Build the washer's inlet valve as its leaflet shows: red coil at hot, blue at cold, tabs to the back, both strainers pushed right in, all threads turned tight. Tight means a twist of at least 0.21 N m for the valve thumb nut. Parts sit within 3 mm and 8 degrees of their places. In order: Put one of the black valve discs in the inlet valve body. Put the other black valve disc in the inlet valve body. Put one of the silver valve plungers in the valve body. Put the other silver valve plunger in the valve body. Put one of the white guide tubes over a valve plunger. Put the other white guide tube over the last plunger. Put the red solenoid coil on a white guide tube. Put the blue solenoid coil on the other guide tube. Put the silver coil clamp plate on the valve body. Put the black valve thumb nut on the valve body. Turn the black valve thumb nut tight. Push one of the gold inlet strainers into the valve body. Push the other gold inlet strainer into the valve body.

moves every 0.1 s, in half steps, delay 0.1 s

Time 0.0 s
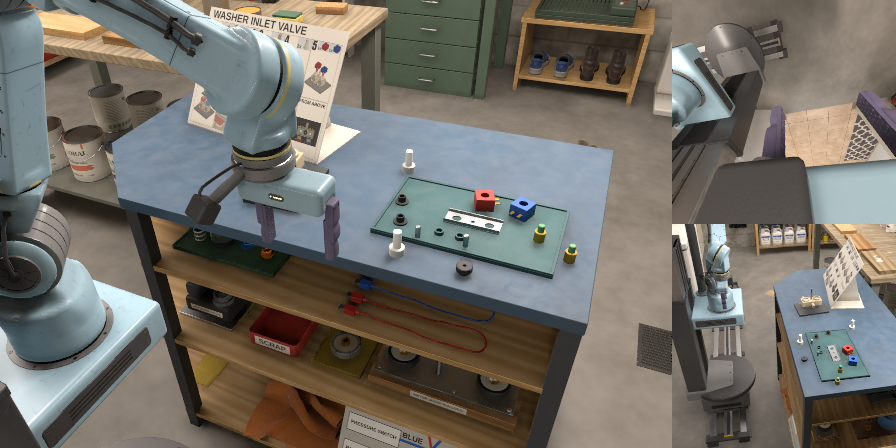C536 R479608387501600501590500457072e407535418

hold
B500496500
B500485500
B500471500
B500458500
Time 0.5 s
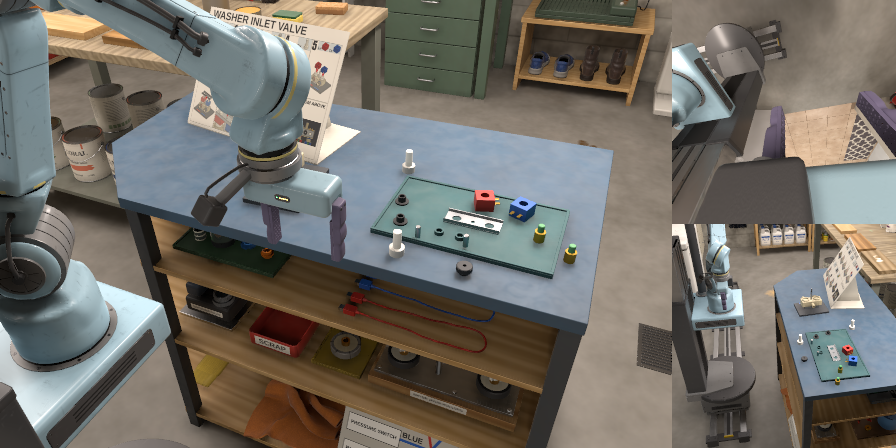C536 R482608386501600500590499457072e409535416

B501449500
B501443500
B500444500
B500449500
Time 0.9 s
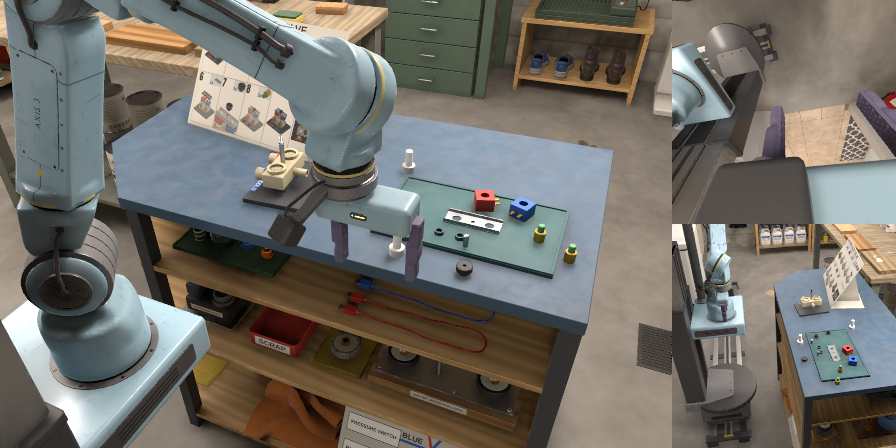C536 R504608376501600501590500457072e428535408

B500457500
B500468500
B500482500
hold
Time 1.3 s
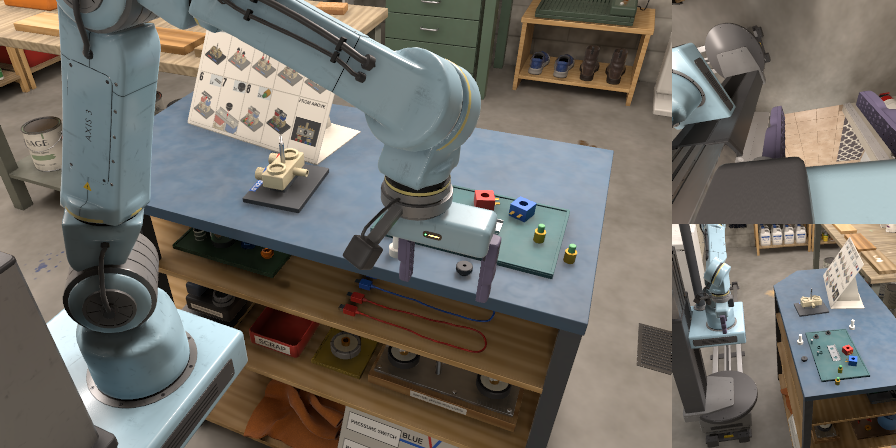C536 R519608368501600501590500457072e446535399

hold
hold
hold
hold
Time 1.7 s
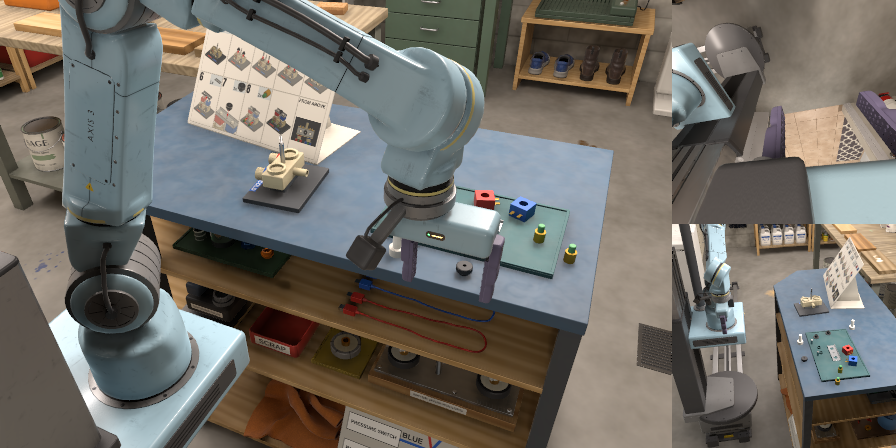C536 R519608369501600501590500457072e447535399

R500492512
R502488529
R504500558
R505518584500498500460
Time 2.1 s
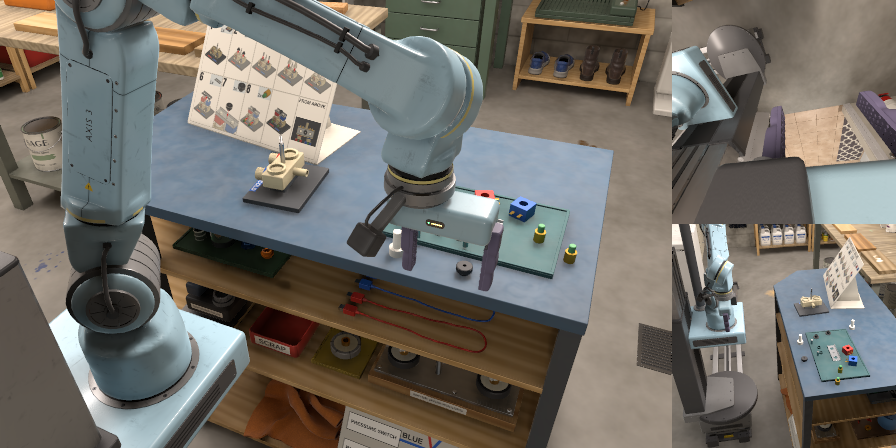C536 R519607372501600501590500457072e446535399

R506534601500498500460
R506540601500498500460
R507544599500498500468
R506544601
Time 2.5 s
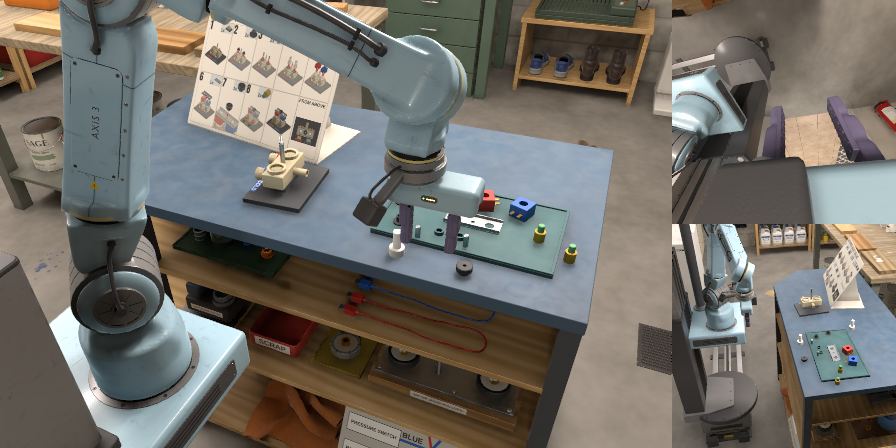C536 R521614394500600500591500459037e445534403

R505546602500498500500
R506546601
R505546600500498500500
R505546600500498500500
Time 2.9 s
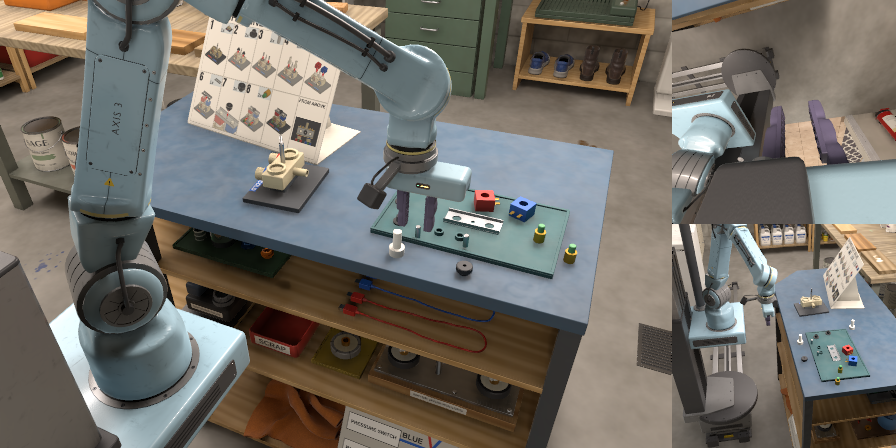C536 R522624416500600500592500460025e449536410

R506544598
R506544598500498500500
R505544600
R506544601501498498500
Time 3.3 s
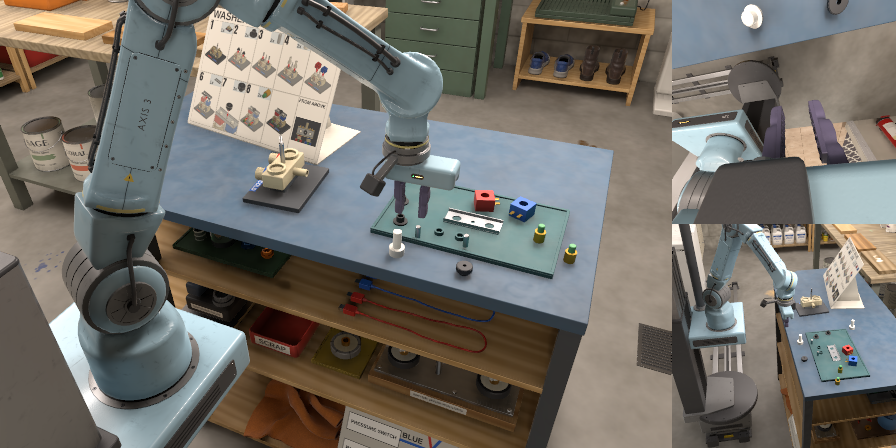C536 R523634438500600500592500461025e456540420

R506546601501496498500
R506546601
R507546599
R507548596
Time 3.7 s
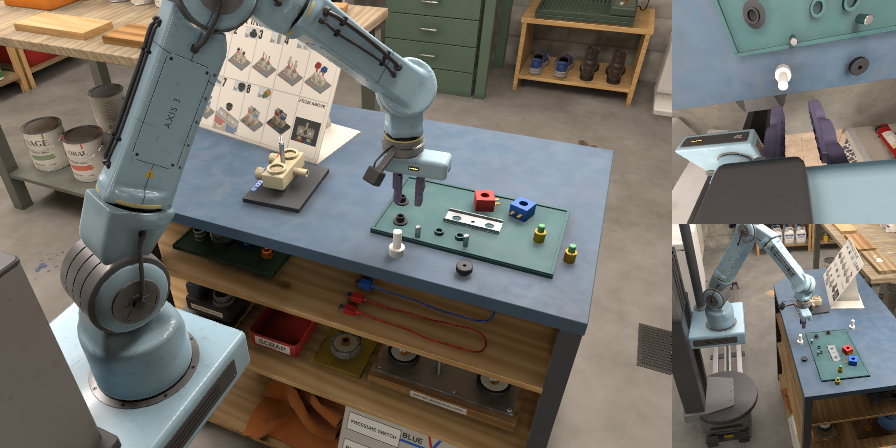C536 R525644460500600500593500463025e462546433

R505550584500498500500
R503550567
R502542540
R501530519
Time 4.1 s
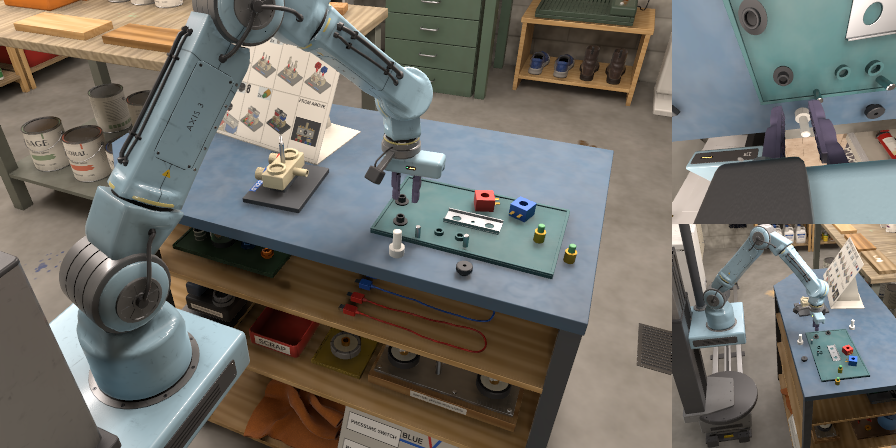C536 R526654476500600500593500464025e467555445

R500514504
hold
hold
hold
R500512500
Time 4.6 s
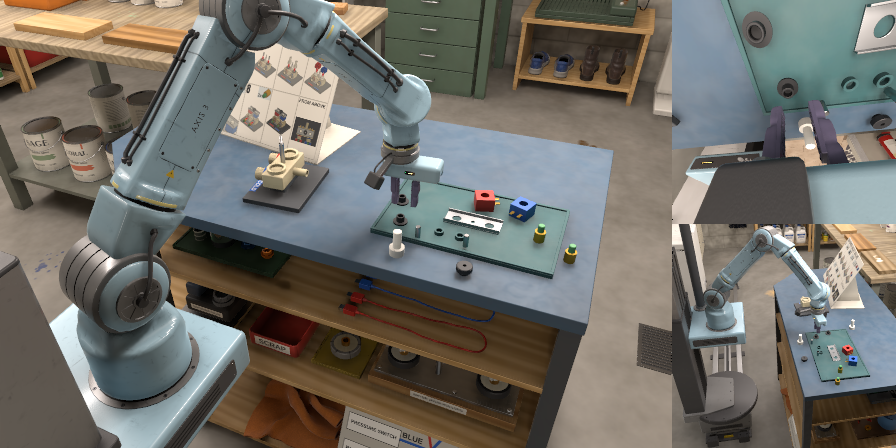C536 R526658479500600500593500464025e469558447

R499526502
R498536503
R496538502
R497530501
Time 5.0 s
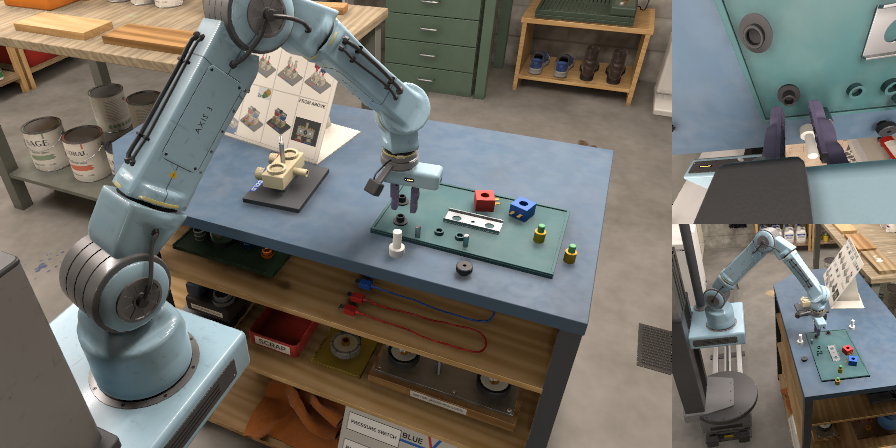C536 R525661479500600500593500464025e471560449

R499520502
hold
hold
R500500500500500500475
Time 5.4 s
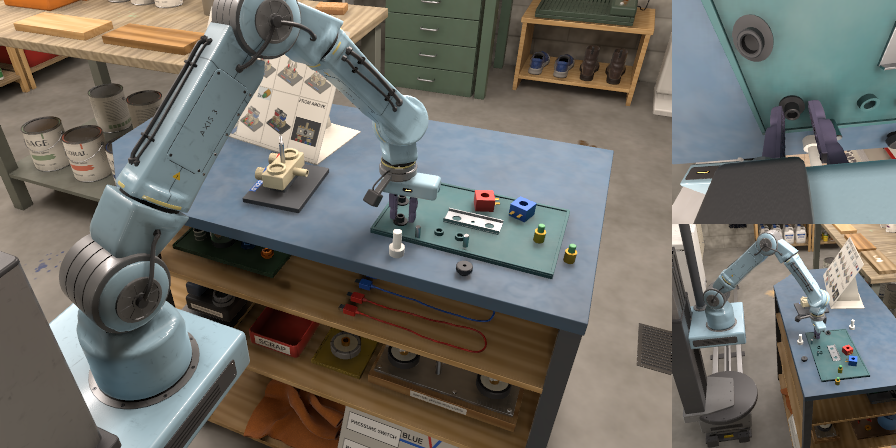C536 R525667479500600500593500464025e472562450

hold
hold
hold
hold
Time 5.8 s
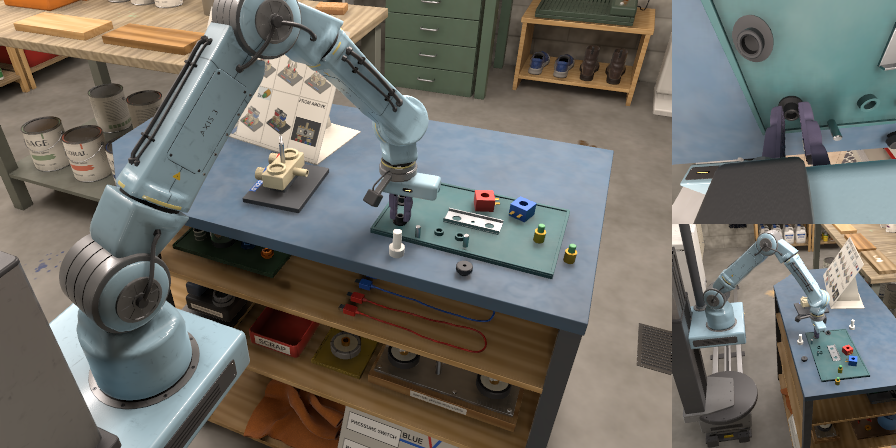C536 R525667479500600500593500464015e472562450

hold
R500496500
R500484500
R496466502
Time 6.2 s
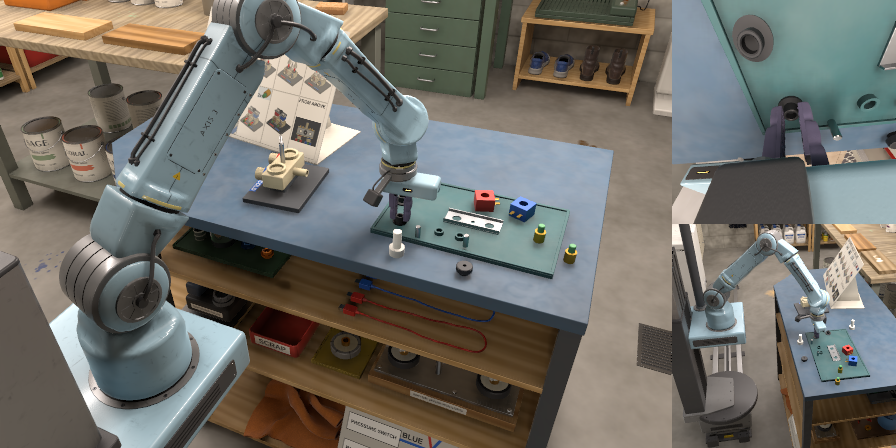C536 R525667479500600500593500464015e472562450

R481442517
R462428533e448466498
R442432548e440468504
R429446558
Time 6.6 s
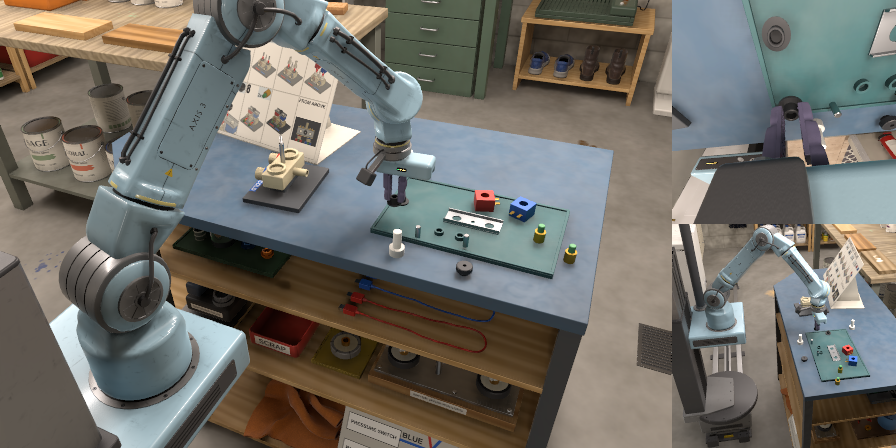C536 R521656483500600500593500463015e465556449

R422460566
R421470568
R419474568
R419474568
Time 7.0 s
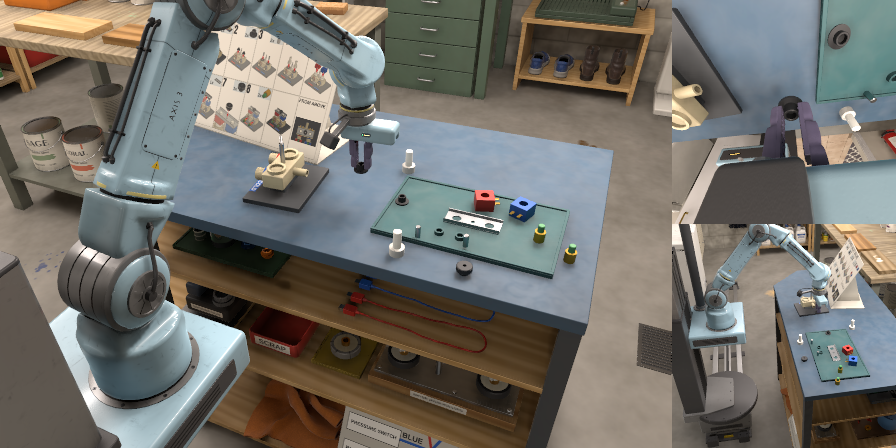C536 R507647495500600500593500464015e453552451

R418474570
R418478570
R419484568
R420496567
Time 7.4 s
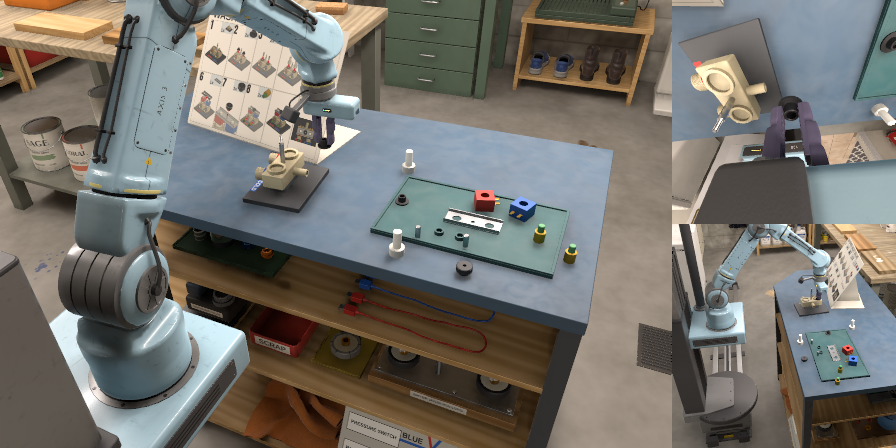C536 R486640512500600500593500464015e443551455

R435520557
R452540544
R473540523
R489528507
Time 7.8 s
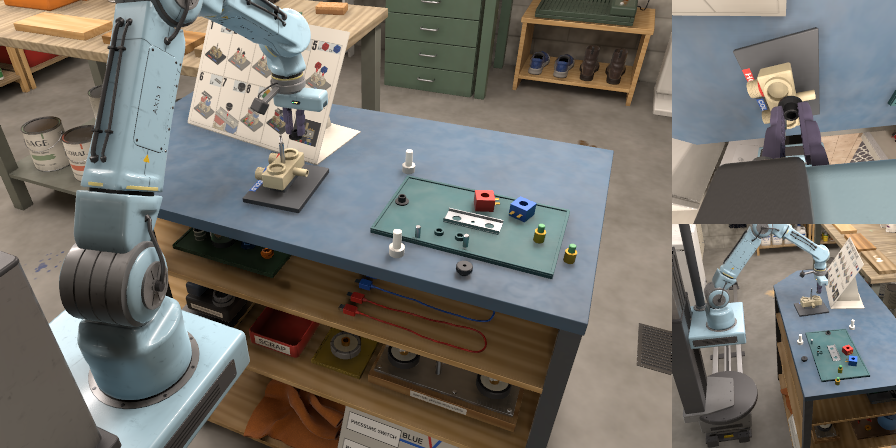C536 R472644524500600499593500464015e437555462

R498516499
hold
hold
hold
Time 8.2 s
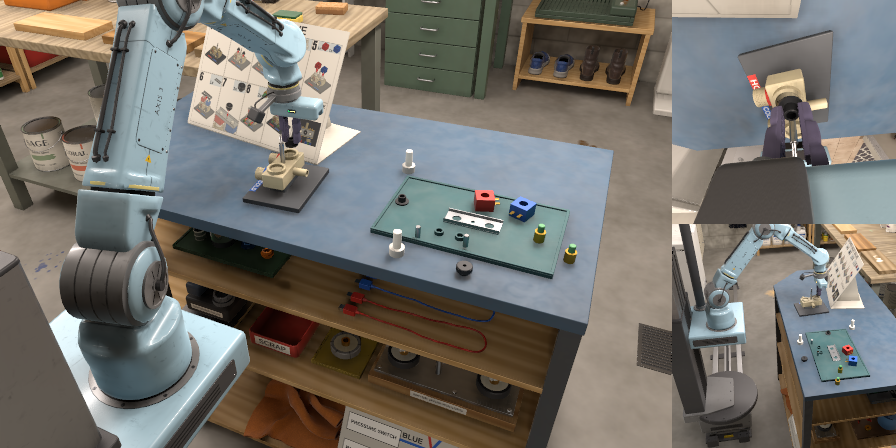C536 R470648525500600500593500464015e437556463

R498506499
R493512496
R492516493
R494516494
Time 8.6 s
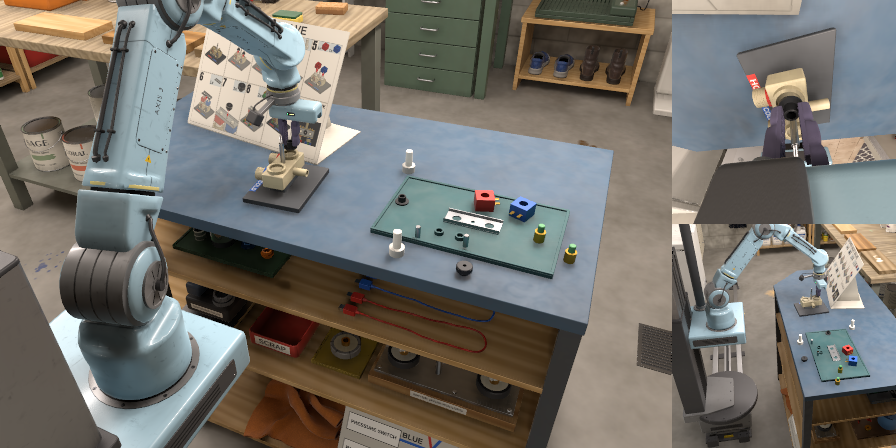C536 R469650525500600500593500464015e437556464

R495516497
R497516501
R500512500
R500508500
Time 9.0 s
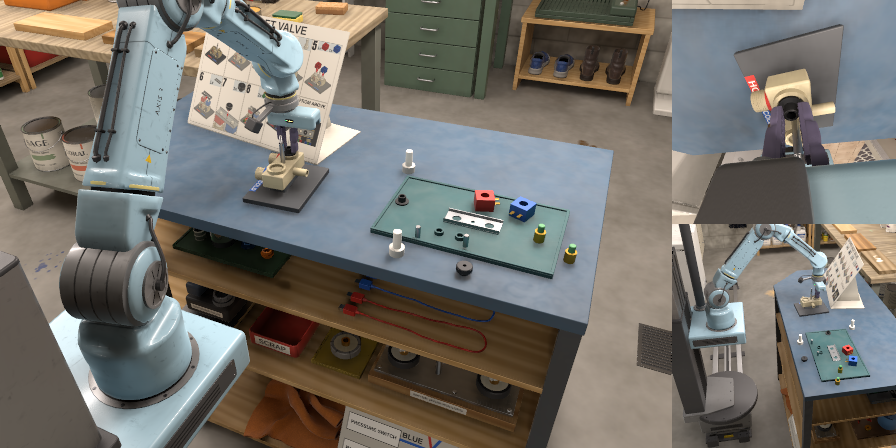C536 R469653524500600500593500464015e437557464

R500504500
hold
hold
R500500500500500500510
hold
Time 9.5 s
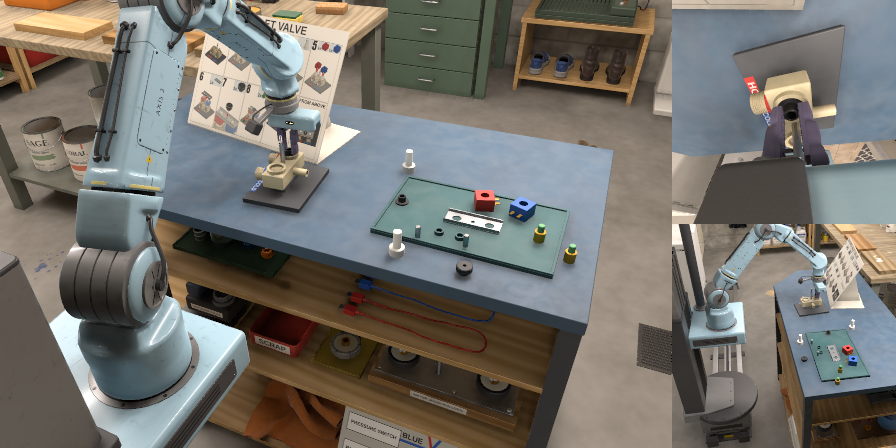C536 R469654524500600500593500464015e437558465

hold
hold
R500494500
R497482501
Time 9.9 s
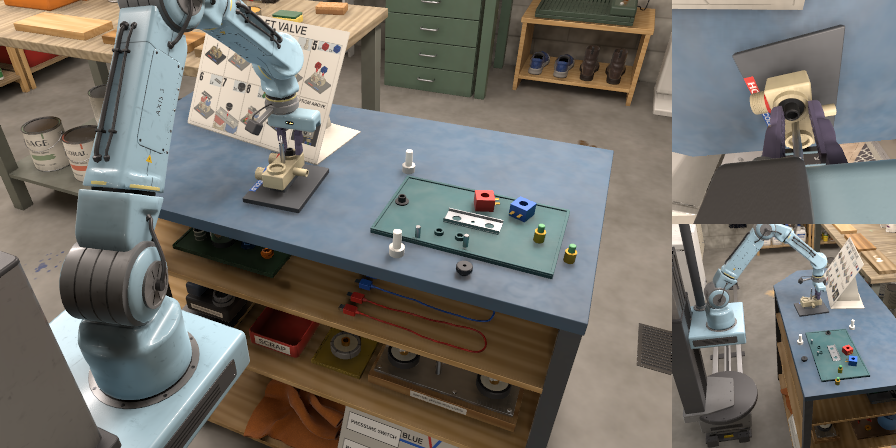C536 R469654524500600500593500464025e437558465

R511472493
R538472483
R568482470
R588498461e538502490
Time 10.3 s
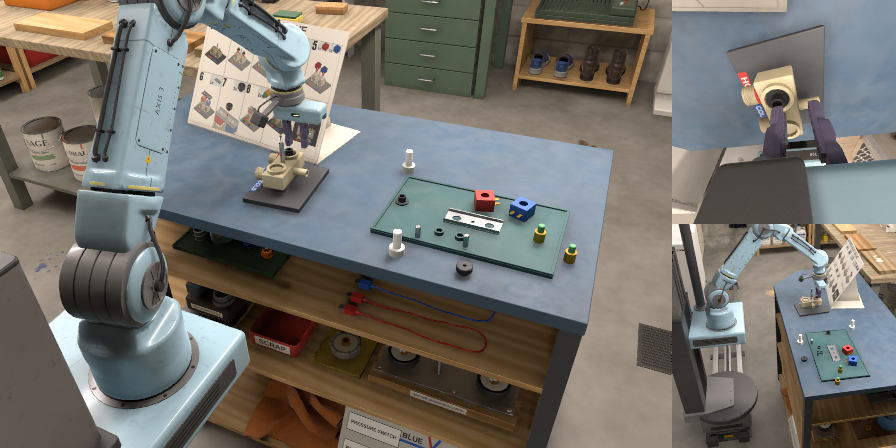C536 R474648521500600500593500464025e438555462

R596510454
R599516453
R600518452
R600520452
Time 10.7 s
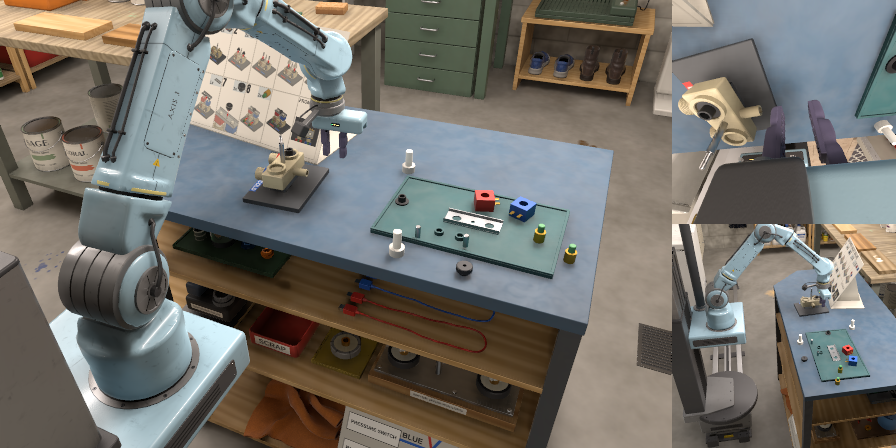C536 R495651512500600500593500464025e448557460

R599520453
R598520455
R592524456
R579532463
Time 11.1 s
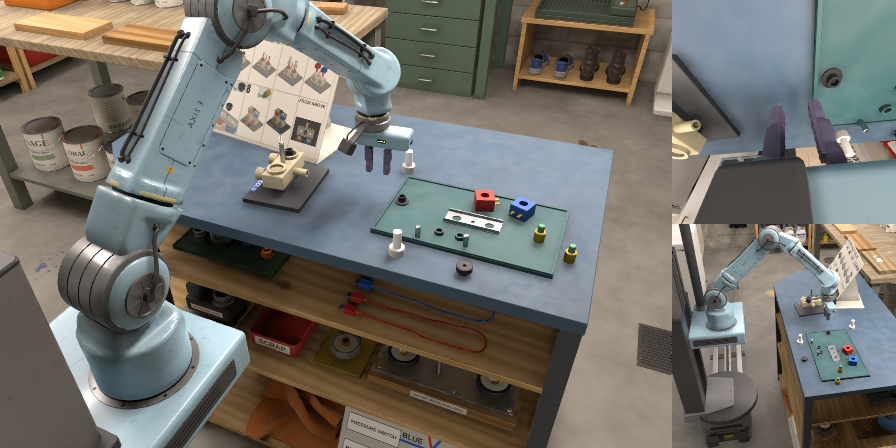C536 R517655501500600500593500464025e462561458

R557534473
R531530486
R512520495
hold
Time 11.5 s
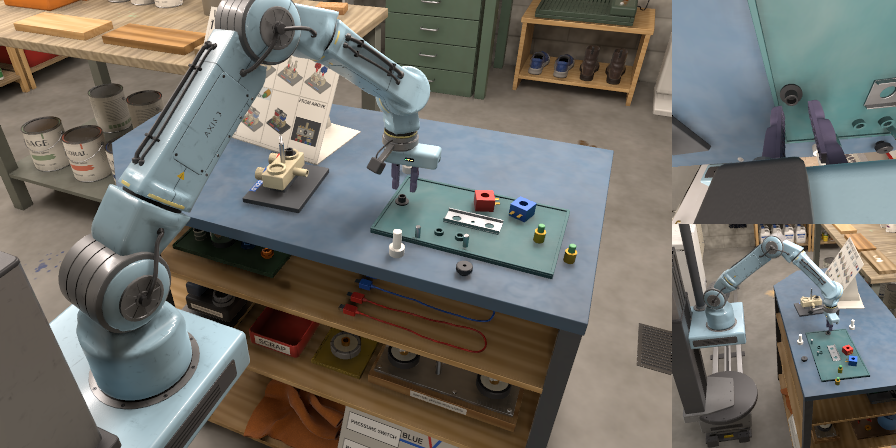C536 R527661496500600500593500464025e471567457

hold
hold
hold
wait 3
R497512501
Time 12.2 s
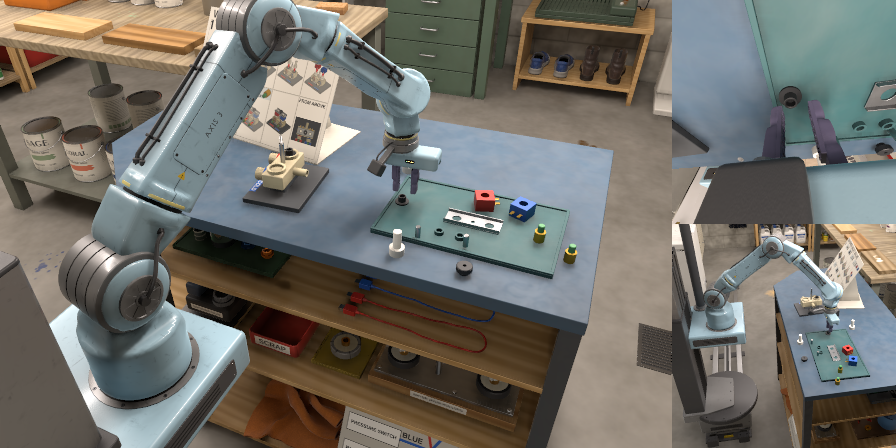C536 R528662496500600500593500464025e472567457

R497524501
R497526501
R500518500
hold
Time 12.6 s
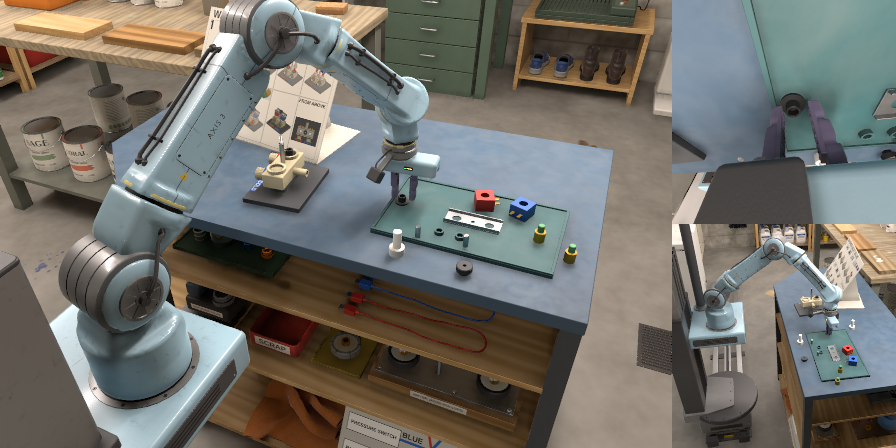C536 R527667497500600500593500464025e473569458

hold
R500500500500500500475
hold
hold
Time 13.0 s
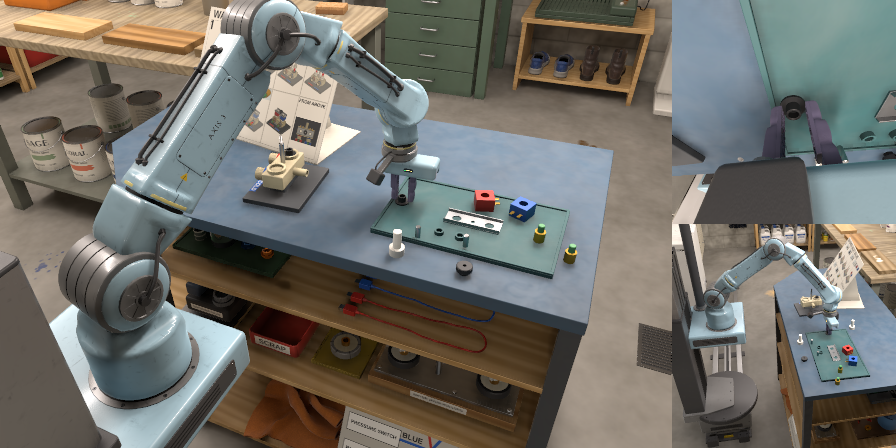C536 R527667497500600500593500463017e473569458

hold
hold
hold
R500498500
R498484499
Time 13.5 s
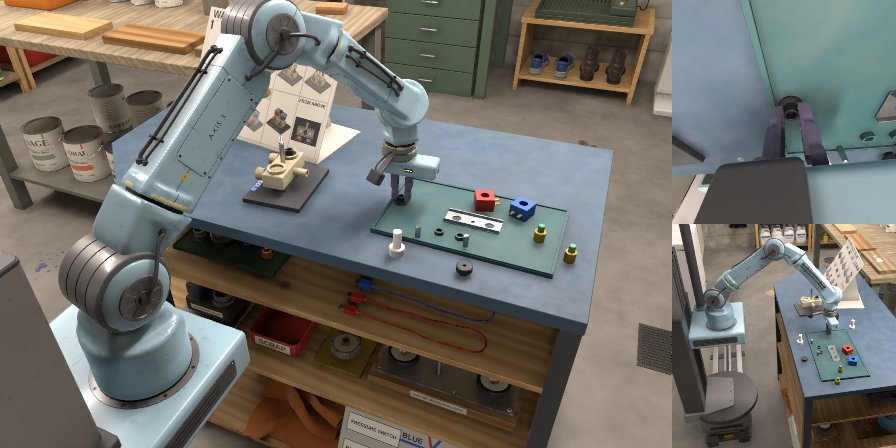C536 R527667497500600500593500464015e473569459

R493470500
R464458507
R434454515
R411456518
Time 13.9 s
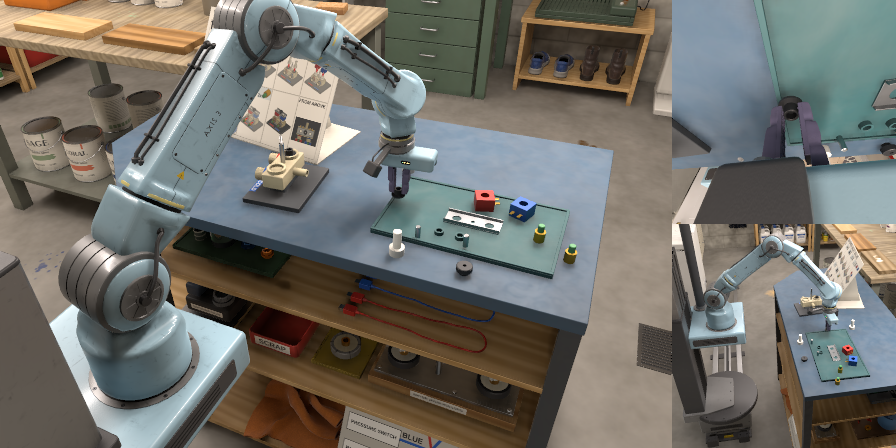C536 R524662497500600500593500463015e469565457

R404466518
R398472520500500500500e430462494
R396474520e428464493
R398476520502500501500e434468490
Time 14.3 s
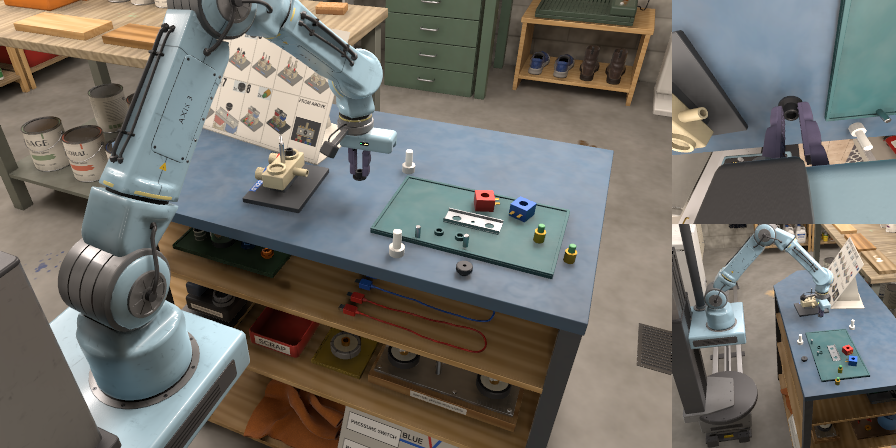C536 R503653501500600500593500463015e455556455

R397476521502500501500
R396476520
R400480521
R407490518
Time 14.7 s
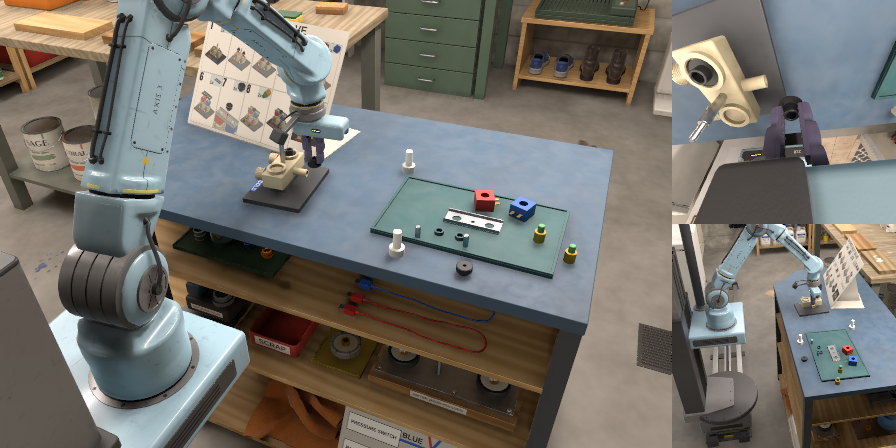C536 R481648506500600501593500463015e441549453

R422500515
R450512510
R476516505
R493512500
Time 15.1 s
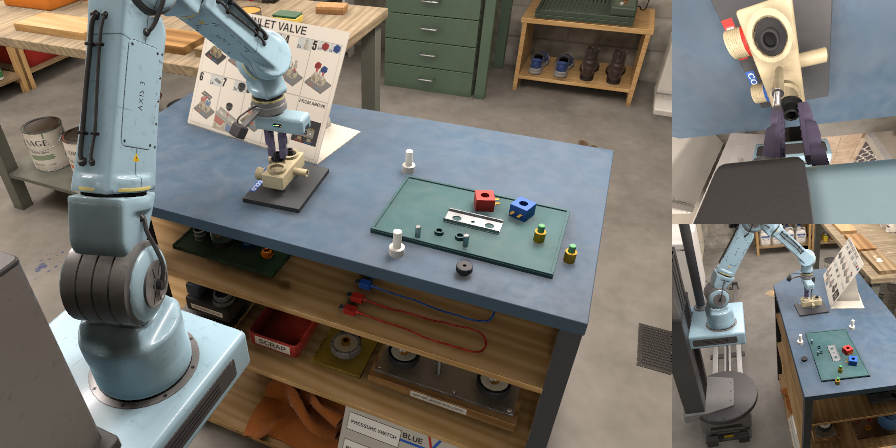C536 R464648509500600501593500463015e432547452

R497504501
hold
hold
R502508501
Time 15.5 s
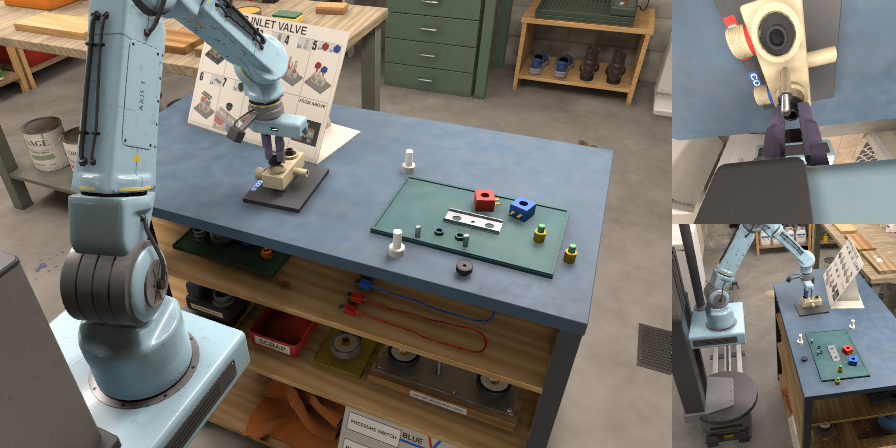C536 R463649509500600501593500463015e432548453

R502516501497500501500
R500518500
R500514500
R500512500
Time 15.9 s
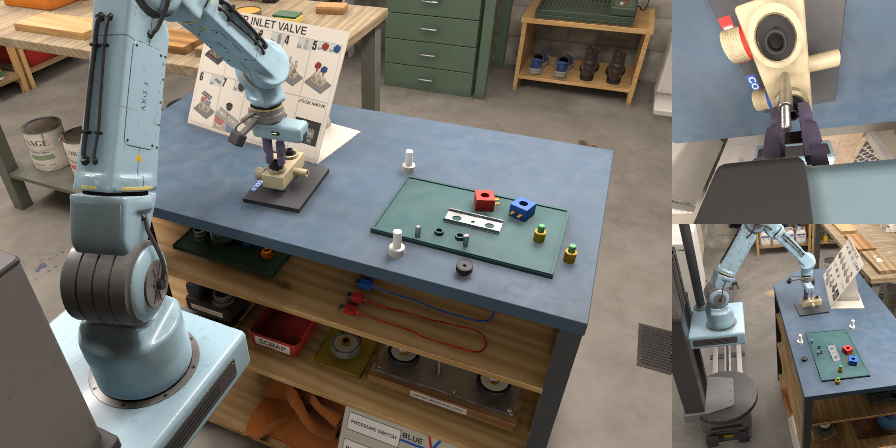C536 R463652509499600500593500463015e433549455

R500510500
hold
R500502500
hold
R500502500
R500502500500500500510
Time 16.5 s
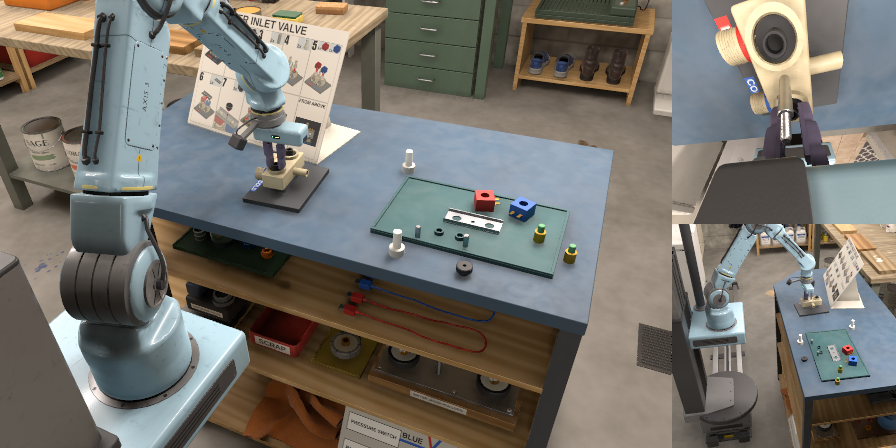C536 R463654509500600500593500463015e433550456

hold
hold
hold
R500498500
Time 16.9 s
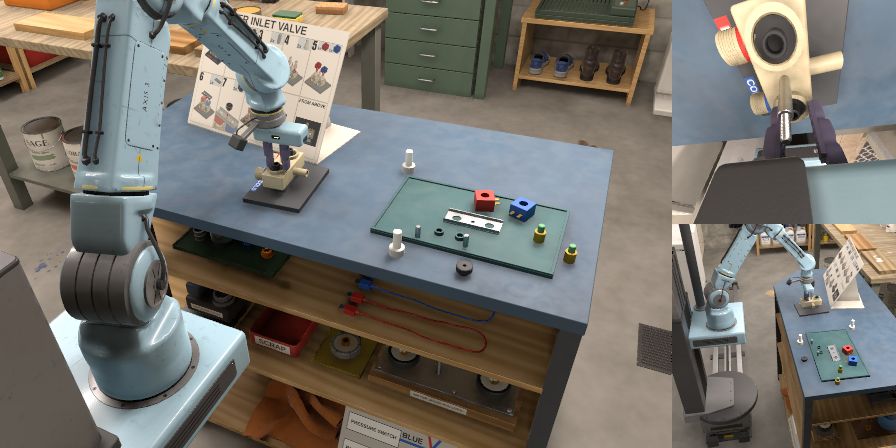C536 R463654509500600500593500463025e433550456

R497490501
R500478500
R518470489
R542470476500498500494
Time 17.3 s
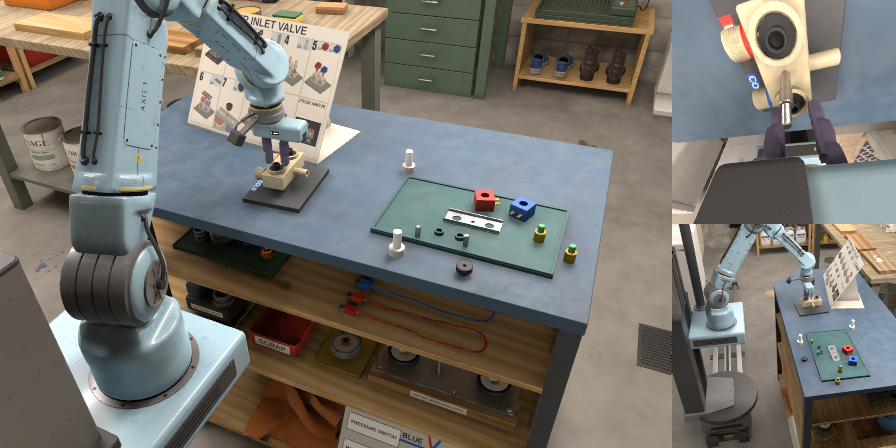C536 R463652509500600500593500463025e433549454

R564482461
R580494449
R587504446
R587508446
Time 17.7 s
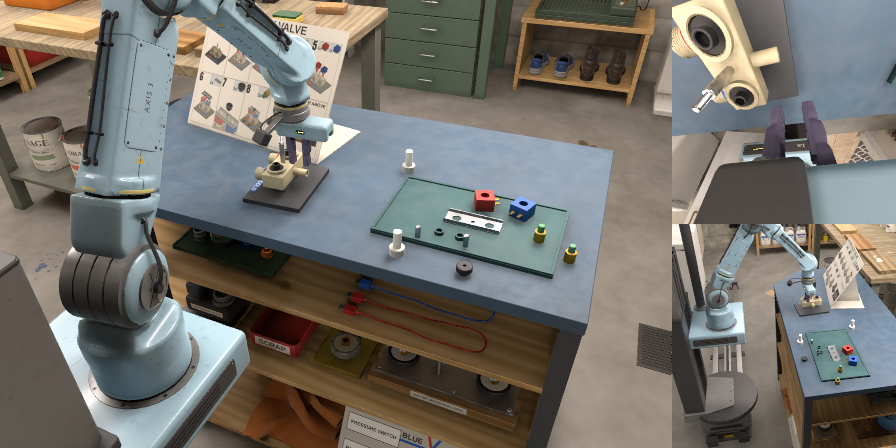C536 R478648500500600500593500464019e438547449

R587510446
R587510446
R588512447
R588512447
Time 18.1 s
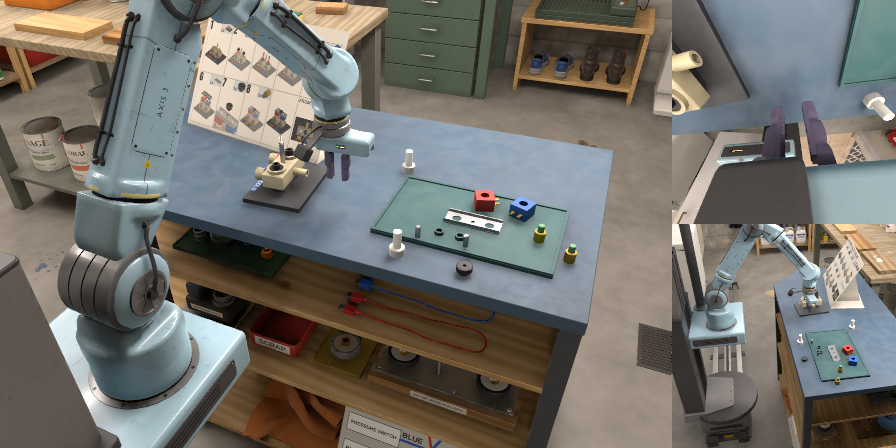C536 R497650488500600500593500464019e449548446

R587510446
R586510448
R586514448
R586516448e552524493
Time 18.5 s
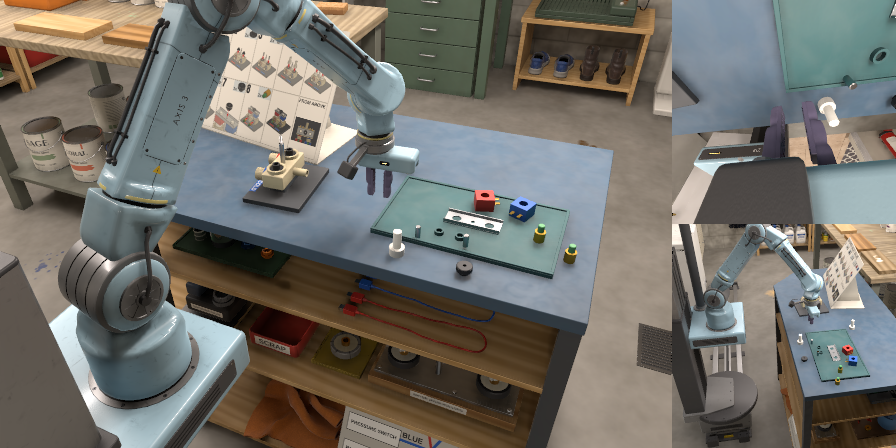C536 R517652476500600500593500464019e460551444

R572522456
R558528464
R535526479
R515522490
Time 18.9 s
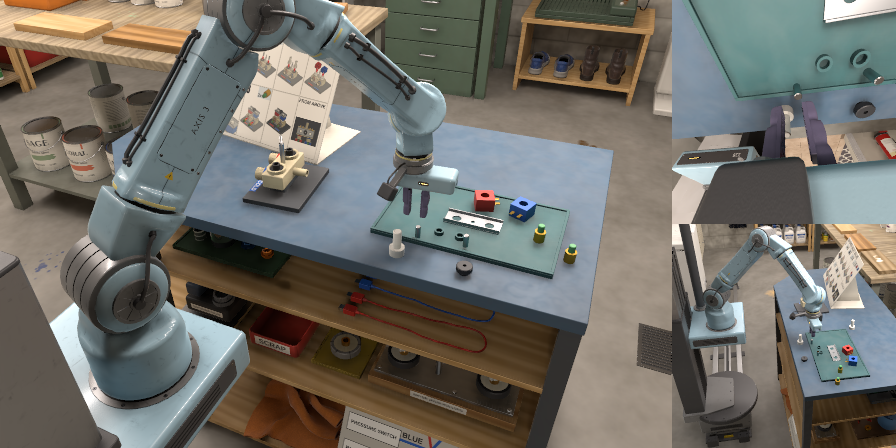C536 R531658467500600500593500464019e471556442

R504512498
hold
hold
R502508501
R503518499
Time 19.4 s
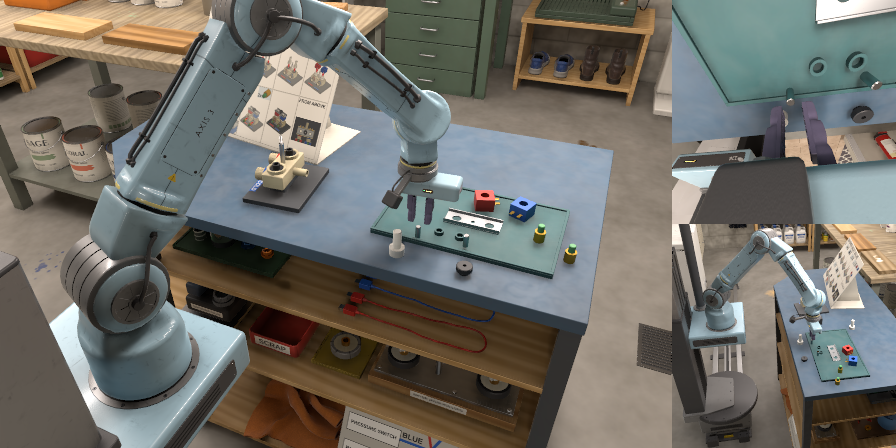C536 R532660467500600500593500464019e474558443

R503526499
R500528500
R500522500
R500514500
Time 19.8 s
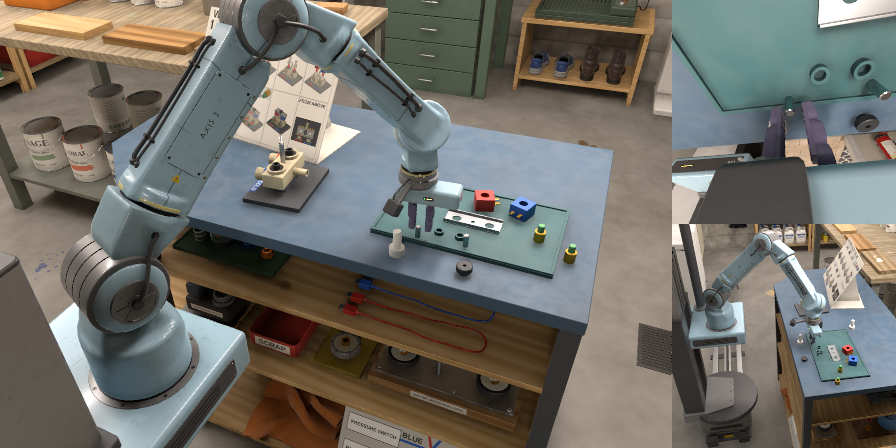C536 R533665467500600500593500464019e476560444

hold
hold
R500500500500500500481
hold
